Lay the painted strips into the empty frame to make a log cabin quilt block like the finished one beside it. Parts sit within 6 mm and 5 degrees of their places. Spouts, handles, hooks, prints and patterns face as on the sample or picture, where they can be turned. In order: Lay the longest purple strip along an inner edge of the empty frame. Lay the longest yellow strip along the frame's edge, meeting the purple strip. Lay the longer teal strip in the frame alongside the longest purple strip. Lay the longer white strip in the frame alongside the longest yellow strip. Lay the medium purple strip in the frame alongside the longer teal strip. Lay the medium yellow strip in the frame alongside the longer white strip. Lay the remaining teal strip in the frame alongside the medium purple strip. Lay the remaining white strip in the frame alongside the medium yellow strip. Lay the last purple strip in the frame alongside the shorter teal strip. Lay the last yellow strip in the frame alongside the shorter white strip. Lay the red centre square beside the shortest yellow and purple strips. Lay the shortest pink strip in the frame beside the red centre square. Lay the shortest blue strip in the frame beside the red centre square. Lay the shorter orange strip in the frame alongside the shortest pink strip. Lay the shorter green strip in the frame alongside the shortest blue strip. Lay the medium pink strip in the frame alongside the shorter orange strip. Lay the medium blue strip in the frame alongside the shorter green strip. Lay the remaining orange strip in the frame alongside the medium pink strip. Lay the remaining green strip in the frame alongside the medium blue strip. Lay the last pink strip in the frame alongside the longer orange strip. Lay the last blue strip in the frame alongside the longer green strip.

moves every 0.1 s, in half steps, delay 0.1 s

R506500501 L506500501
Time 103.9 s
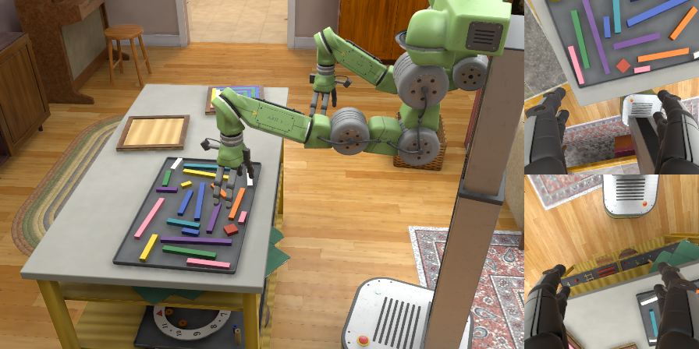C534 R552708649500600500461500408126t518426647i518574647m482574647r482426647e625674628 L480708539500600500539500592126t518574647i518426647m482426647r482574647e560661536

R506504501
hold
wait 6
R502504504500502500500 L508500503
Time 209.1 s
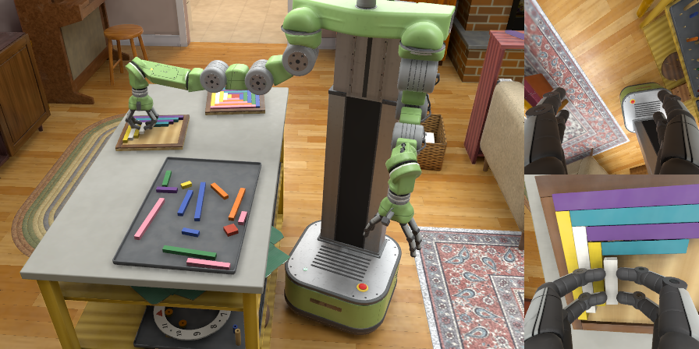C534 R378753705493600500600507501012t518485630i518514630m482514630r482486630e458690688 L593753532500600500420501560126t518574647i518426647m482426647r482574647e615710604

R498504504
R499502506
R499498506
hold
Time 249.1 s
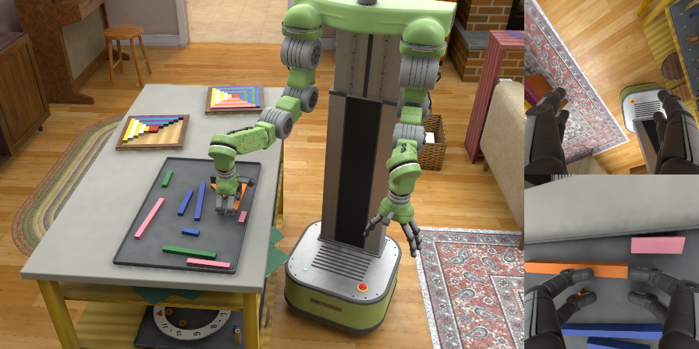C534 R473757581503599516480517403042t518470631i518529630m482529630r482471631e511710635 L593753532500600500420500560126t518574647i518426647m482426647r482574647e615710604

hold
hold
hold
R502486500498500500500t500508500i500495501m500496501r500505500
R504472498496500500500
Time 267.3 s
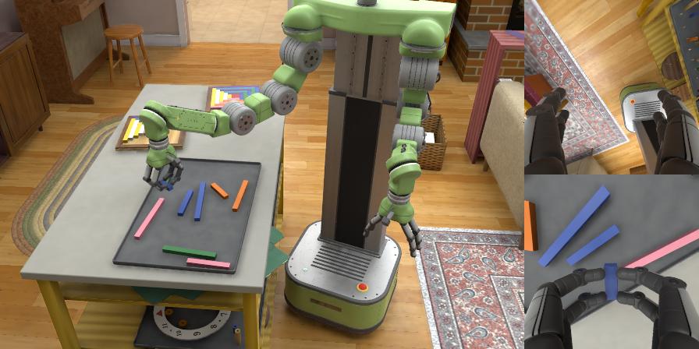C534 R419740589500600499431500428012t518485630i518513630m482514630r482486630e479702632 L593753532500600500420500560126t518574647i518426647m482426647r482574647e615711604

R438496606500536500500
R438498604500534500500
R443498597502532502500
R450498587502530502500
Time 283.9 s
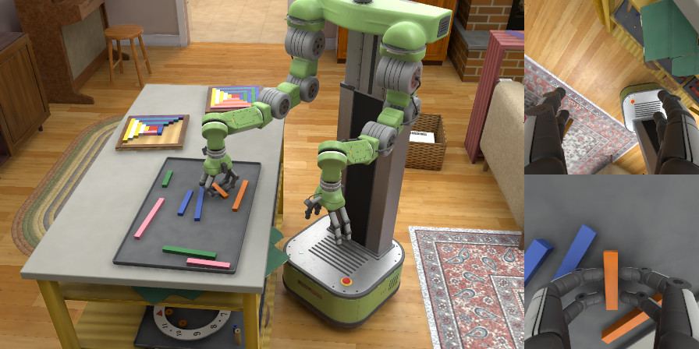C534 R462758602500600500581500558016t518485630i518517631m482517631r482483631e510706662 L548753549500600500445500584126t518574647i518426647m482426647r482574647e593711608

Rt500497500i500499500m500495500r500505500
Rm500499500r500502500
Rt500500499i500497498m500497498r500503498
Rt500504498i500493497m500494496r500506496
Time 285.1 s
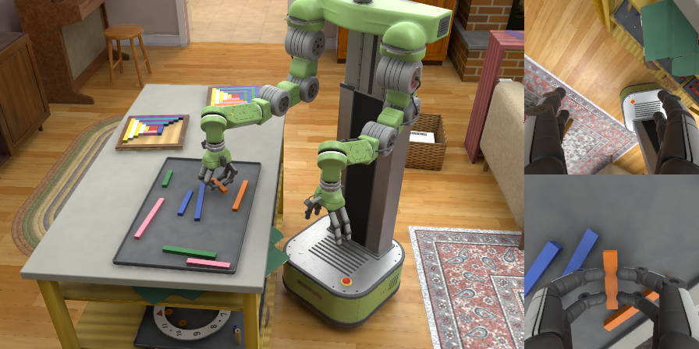C534 R461751604500600500583501556012t518485630i518514630m482514630r482486630e510703662 L548753548500600500445500584126t518574647i518426647m482426647r482574647e593711608

R454446558500538500500
R437460580500552498500e475474529 Le498502498
R424470592500562498500
R419484598500566500500
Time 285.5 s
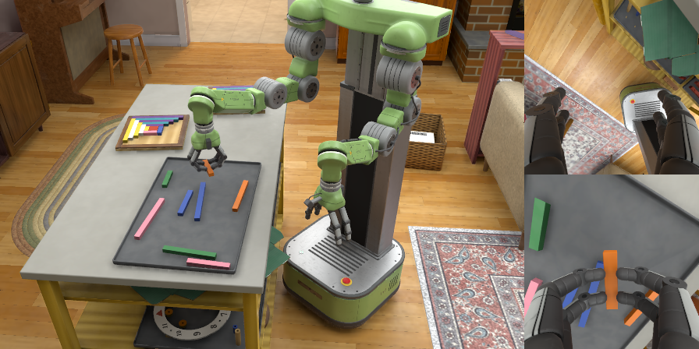C534 R450741617500600499596500528012t518485630i518514630m482514630r482486630e506697667 L548753549500600500445500584126t518574647i518426647m482426647r482574647e593711608

R419494600502566500500
R421498600502566500500
R421498600502566500500
R419500600502566502500
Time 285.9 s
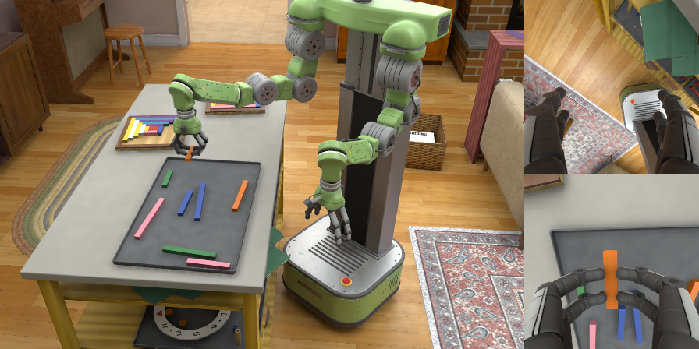C534 R433740637501600500598499480012t518485630i518514630m482514630r482486630e499697674 L548753549500600500445500584126t518574647i518426647m482426647r482574647e593712608

R421500598500566502500
R421498598500566502500
R421496598500566502500
R421498598502566502500
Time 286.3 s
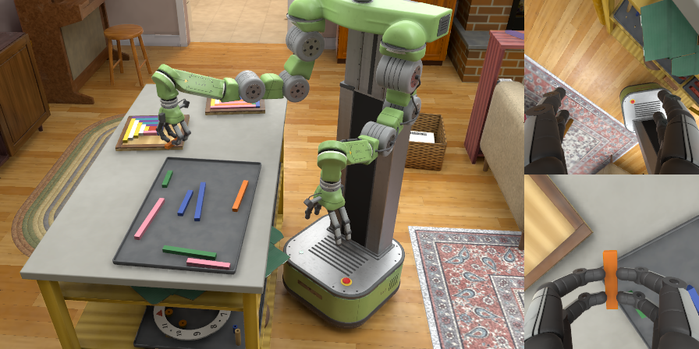C534 R416740658500600500578499437012t518485630i518514630m482514630r482486630e488697680 L548753549500600500445500584126t518574647i518426647m482426647r482574647e593712608

R421498598502566502500
R421498600500566502500
R421498598500566502500e434478540
R428498589500562502500e442466537
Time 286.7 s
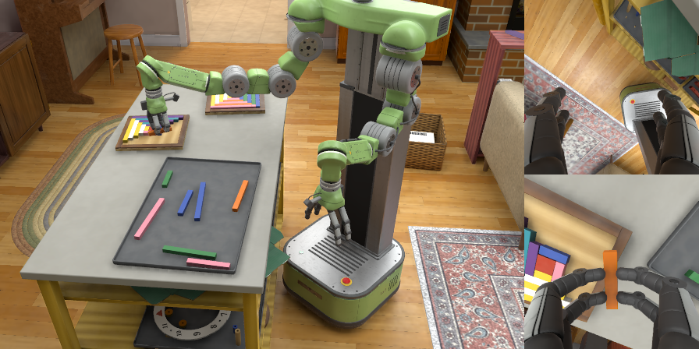C534 R399740678501600500540499408012t518485630i518514630m482514630r482486630e475695688 L548753549500600500445500584126t518574647i518426647m482426647r482574647e593712608

R437496578500554502500
R453494560500540502500
R466496540500528504500
R484498520502514504500
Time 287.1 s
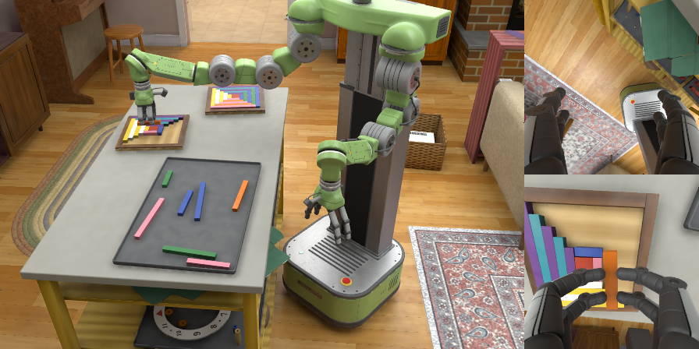C534 R387740693501600499505499400012t518485630i518514630m482514630r482486630e464688696 L548753549500600499445501584126t518574647i518426647m482426647r482574647e593712608

hold
R504498498500500502500
R504498498
hold
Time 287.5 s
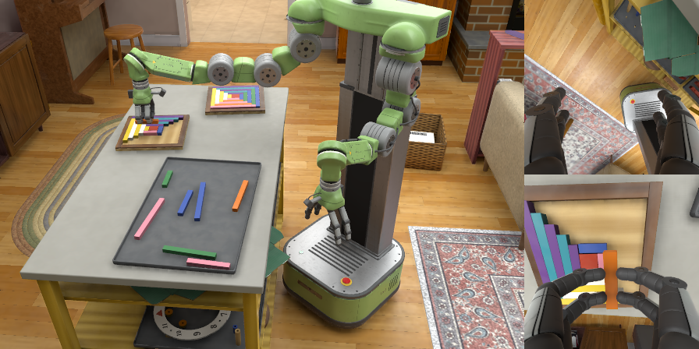C534 R385740695500600500501500400012t518485630i518514630m482514630r482486630e462687697 L548753549500600499445501584126t518574647i518426647m482426647r482574647e593712608

hold
Rt500504497m500493497
R504496498
R506496497
hold
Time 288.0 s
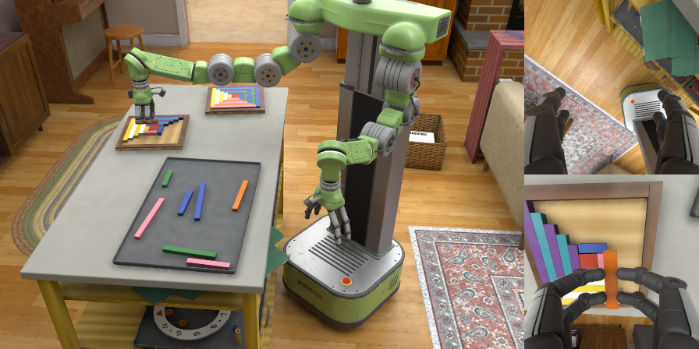C534 R385740695500600500501500400012t518485630i518514630m482514630r482486630e462687697 L548753549500600499445501584126t518574647i518426647m482426647r482574647e593712608

hold
R502496500500500500500
hold
R504508498
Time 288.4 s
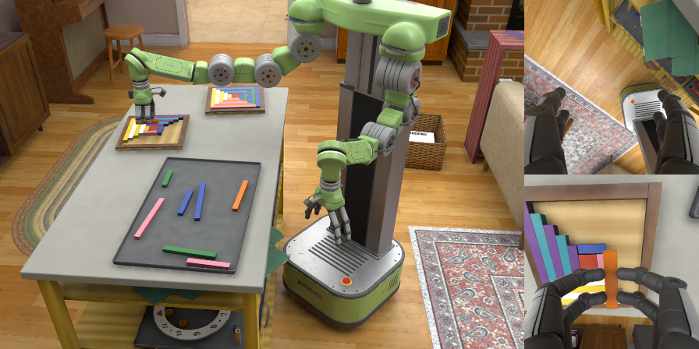C534 R386740695500600500501500400012t518485630i518514630m482514630r482486630e462687697 L548753549500600499445501584126t518574647i518426647m482426647r482574647e593712608

R509528495
R511544495
R510546497
R506542497
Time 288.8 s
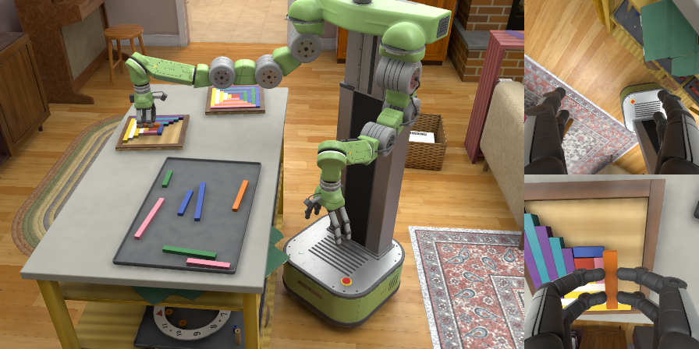C534 R386745694500600500501500400012t518485630i518514630m482514630r482486630e463691696 L548753549500600499445501584126t518574647i518426647m482426647r482574647e593712608

R506534499
R504524500
R502514502
R498506504
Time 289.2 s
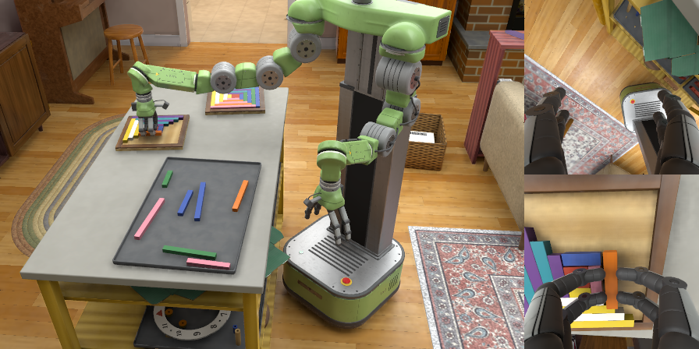C534 R387753694500600500501500400012t518485630i518514630m482514630r482486630e464695696 L548753549500600499445501584126t518574647i518426647m482426647r482574647e593712608

R497502506
hold
R500498502
hold
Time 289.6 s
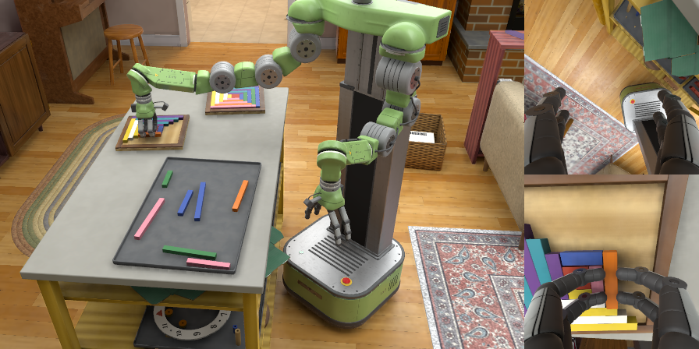C534 R386754694500600500501500400012t518485630i518514630m482514630r482486630e463695697 L548753549500600499445501584126t518574647i518426647m482426647r482574647e593712608

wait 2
R504498500t500502499i500496498m500497499r500504498
Rt500501500i500499500m500499500r500501500
Rt500499500i500501500m500501500r500499500
R504494502t500498500i500502500m500502500r500498500
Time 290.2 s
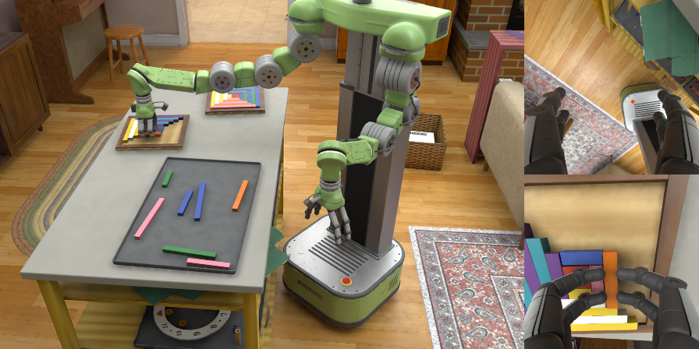C534 R386755695500600500501500400012t518485630i518514630m482514630r482486630e463695697 L548753549500600499445501584126t518574647i518426647m482426647r482574647e593712608

R504484502t500497500i500503500m500503500r500497500
R504472500t500495500i500505500m500506500r500495500
R507458489500494500500i500505500
R511452477500486500500t500498501
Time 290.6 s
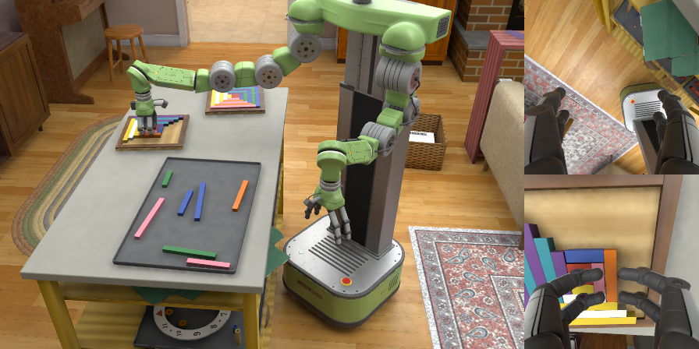C534 R386751694500600500502500400020t518481630i518517630m482518630r482482630e463694697 L548753549500600499445501584126t518574647i518426647m482426647r482574647e593712608

R519450455500474500500i500502501
R530456434500460500500
R540466409500446500500
R546476392500436500500
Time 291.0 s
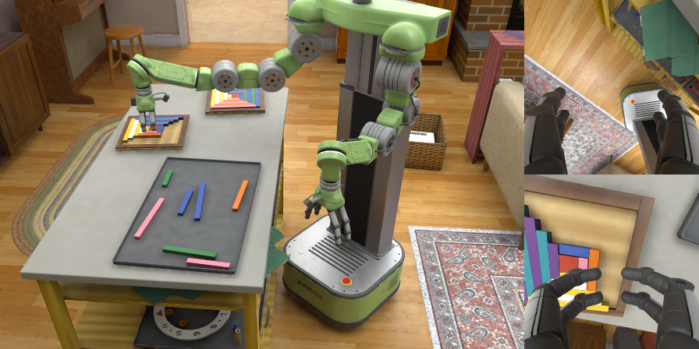C534 R390742684499600500524500403024t518480631i518520631m482520630r482480630e466692692 L548753549500600499445501584126t518574647i518426647m482426647r482574647e593712608

R547486384502430498500
R549494383502428498500
R549498383500428498500
R549500383498430500500
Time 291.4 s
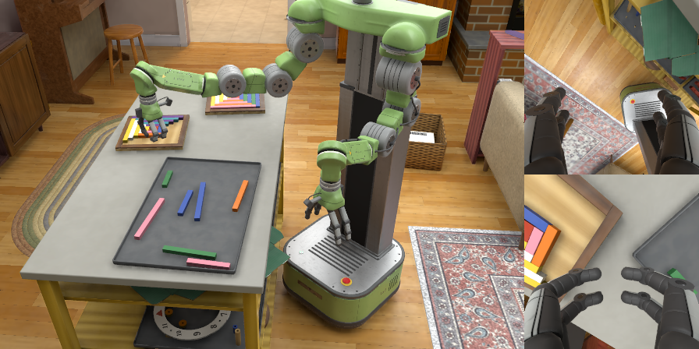C534 R399740660500600501568501427024t518480631i518520631m482520630r482480630e472692681 L548753549500600499445501584126t518574647i518426647m482426647r482574647e593712608

R547498384498430500500
R547498386500432500500
R544496394500436500500
R539498407500442500500
